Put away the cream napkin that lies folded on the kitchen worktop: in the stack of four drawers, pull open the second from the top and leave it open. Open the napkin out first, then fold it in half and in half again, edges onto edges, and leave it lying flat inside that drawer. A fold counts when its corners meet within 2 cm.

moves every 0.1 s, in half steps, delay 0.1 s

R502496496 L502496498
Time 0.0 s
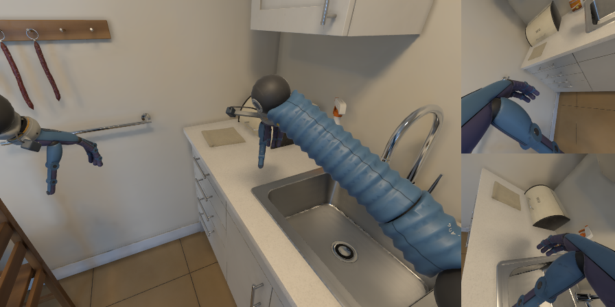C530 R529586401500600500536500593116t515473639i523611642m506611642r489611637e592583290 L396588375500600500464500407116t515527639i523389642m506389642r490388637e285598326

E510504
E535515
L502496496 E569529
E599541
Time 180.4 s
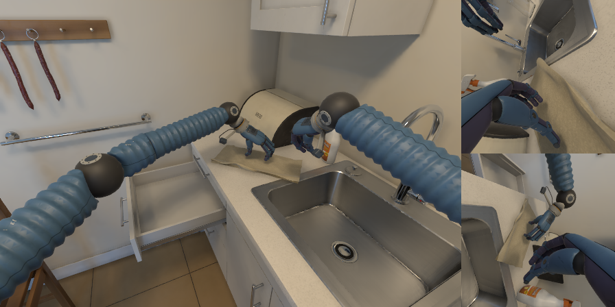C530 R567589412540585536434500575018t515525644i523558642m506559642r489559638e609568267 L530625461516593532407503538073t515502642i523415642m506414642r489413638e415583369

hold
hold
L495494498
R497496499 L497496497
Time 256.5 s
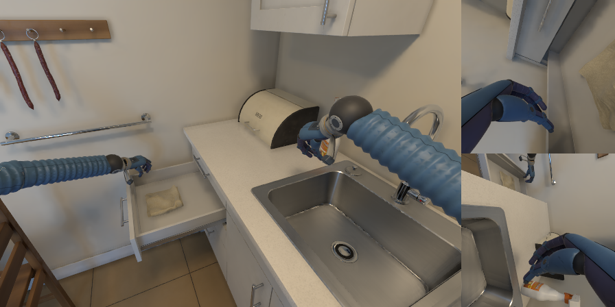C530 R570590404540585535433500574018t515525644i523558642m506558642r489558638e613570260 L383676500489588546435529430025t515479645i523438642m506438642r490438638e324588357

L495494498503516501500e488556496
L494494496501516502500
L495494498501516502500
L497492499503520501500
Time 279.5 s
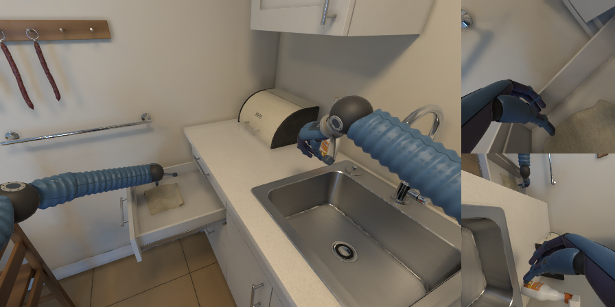C530 R570590404540585535433500574018t515525644i523558642m506558642r489558638e613570260 L399687500481593532538537415035t515483645i523433642m506433642r489433638e350605367

L503486429496502495500i500501500e447490482
L504494418496502495500t500495500i500503499m500502500r500503500e447494482
L506502420496502495500t500499499i500503500m500503500e454498482
L506506426498502494500t501500500i500501500m500501500e463502485
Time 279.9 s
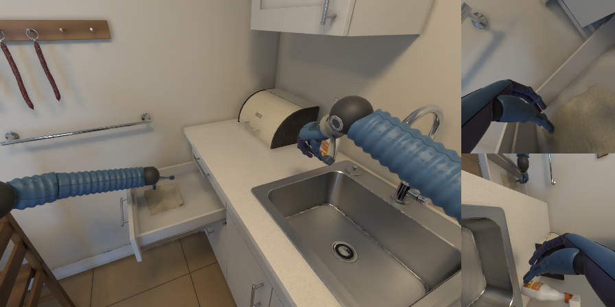C530 R570590404540585535433500574018t515525644i523558642m506558642r489558638e613570260 L400685485485594530538533414027t515479645i523438641m506435642r489436638e338601363

L508510432t500495500i500503500m500502500e473506488
L510510435497500499500t500499500i500499500m501500500e480506490
L510514437t500495500i500502500m500501500e485508493
L509514440t500502499i500499500m500501500e490508495
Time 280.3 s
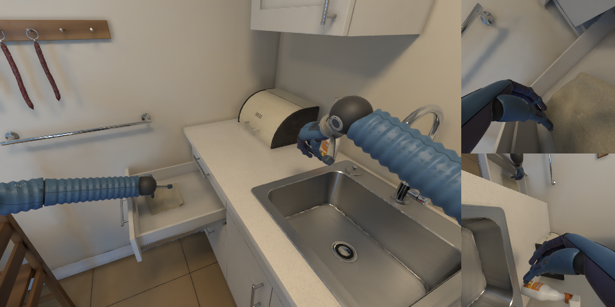C530 R570590404540585535433500574018t515525644i523558642m506558642r489558638e613570260 L401688471487595529538532413024t515477645i523439642m506437642r489438638e329600359

L508514449t500502500
L506508462
L505502477
hold
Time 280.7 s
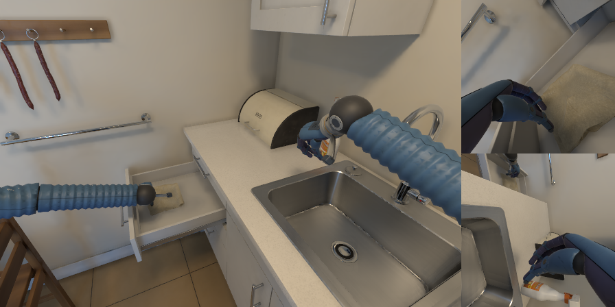C530 R570590404540585535433500574018t515525644i523558642m506558642r489558638e613570260 L403691462487595529538531413025t515478645i523439642m506438642r489438638e325601357

hold
hold
hold
L495492510499500498500t500499500m500501500r500502500
L489486525497500497500t500496499i500504500m500505500r500506500
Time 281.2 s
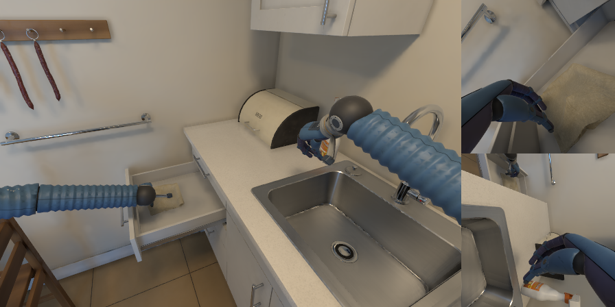C530 R570590404540585535433500574018t515525644i523558642m506558642r489558638e613570260 L403691462488595528538531413025t515479645i523439642m506438642r489438638e325601357

L483480542495500498500
L478476554493500498500t500495500m500505500r500504500
L476474559492500496500t500499500i500499500m500501500e526492514
L475472562492500496500t500495500i500502500m500501500e531492517
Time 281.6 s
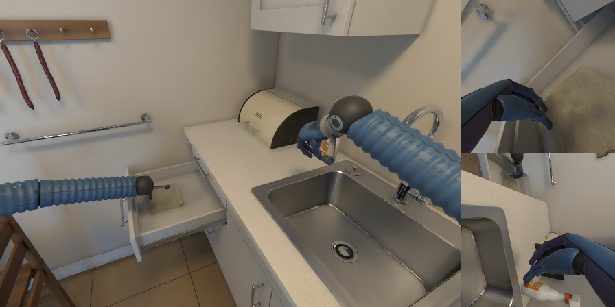C530 R570590404540585535433500574018t515525644i523558642m506558642r489558638e613570260 L399688472489597524539526412015t515473644i523442642m506444642r489444638e326601358

L473470564492500496500t500499500i500500501m500501500e533496516
L473470564494500496500i500499500m500501500e536500517
L477472561494500496500i500502500
L477474556495500498500
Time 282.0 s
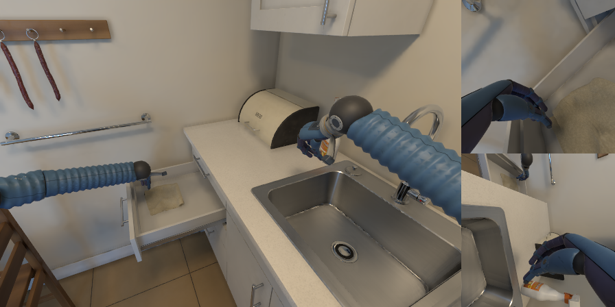C530 R570590404540585535433500574018t515525644i523558642m506558642r489558638e613570260 L393683485493598518540520410013t515471644i523442642m506445642r489444638e331598360

L480478547496500499500
L486482532497500499500
L493488515
L499492503500500500500
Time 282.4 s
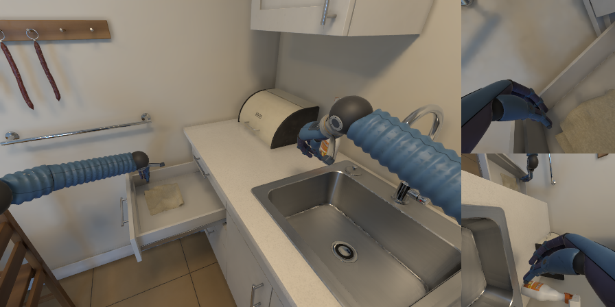C530 R570590405540585535433500574018t515525644i523558642m506558642r489558638e613570260 L390680494494599515540516410012t515472644i523445642m506445642r489444638e336599363

hold
hold
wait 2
L516496499497504499500t500504500i500496500m500496500r500496500
L534498501496508495500t500507500i500494500m500494500r500494500
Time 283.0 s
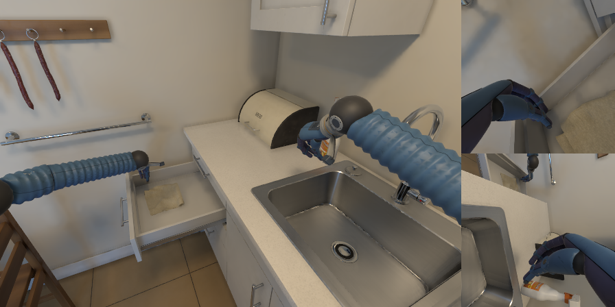C530 R570590404540585535433500574018t515525644i523558642m506558642r489558638e613570260 L390680494494599514540516410012t515472644i523445642m506445642r489444638e337599363

L554502503494514494500e541508514
L565504503491518492500e551510519
L575504504489520493500
L575506504489520491500
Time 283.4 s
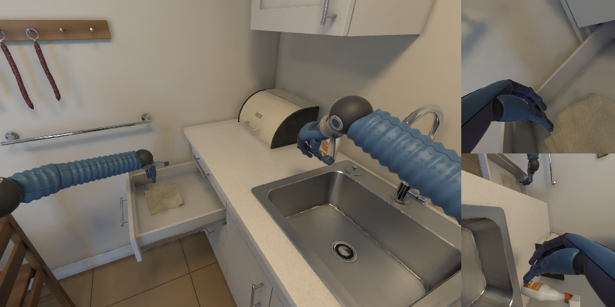C530 R570590405540585535433500574018t515525644i523558642m506558642r489558638e613570260 L400681495499600510532510406024t515478644i523439642m506439642r489438638e342599365

L578506505490520491500
L573506504490520491500
L566510503491518492500
L554516503494514494500e563522512
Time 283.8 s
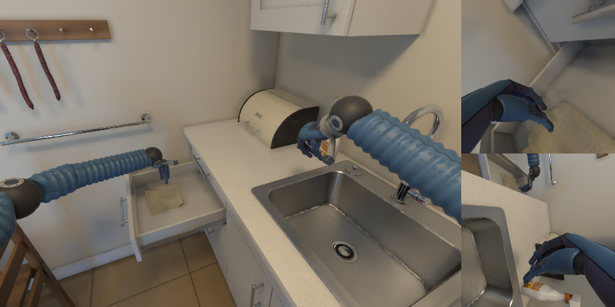C530 R570590405540585535433500574018t515525644i523558642m506558642r489558638e613570260 L416684496506600501518500402024t515478644i523439642m506439642r489438638e353603368

L534526501497508497500
L520528502499504498500
L506528500
L502520499
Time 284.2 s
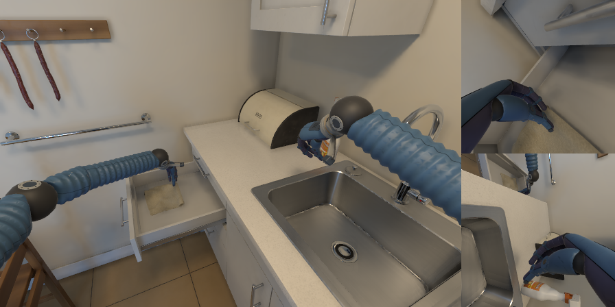C530 R570590404540585535433500574018t515525644i523558642m506558642r489558638e613570260 L425690497509600497510496401024t515478644i523439642m506439642r489438638e361607370

L499516496
L501514496
L499512498
L499512498
